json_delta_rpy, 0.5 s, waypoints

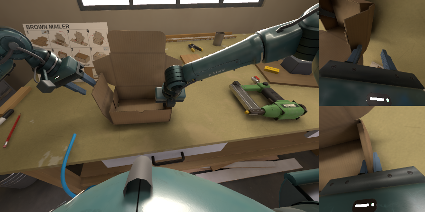R 500 -90 23, 42 2 -91, -2 -100 -4, 9. L 499 204 138, 29 -39 -87, 8 92 -38, 56. Base. Head -7 46. Camera 109 -9 416, 69 -8 -72, -12 -99 0

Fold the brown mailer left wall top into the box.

{"right": {"position": {"x": 0.7, "y": -0.3, "z": -2.7}, "rotation": {"roll": -0.5, "pitch": -0.9, "yaw": 0.1}, "grip": 0.00}, "left": {"position": {"x": 4.1, "y": -40.9, "z": 7.0}, "rotation": {"roll": 7.5, "pitch": -4.2, "yaw": 1.3}, "grip": 0.66}}
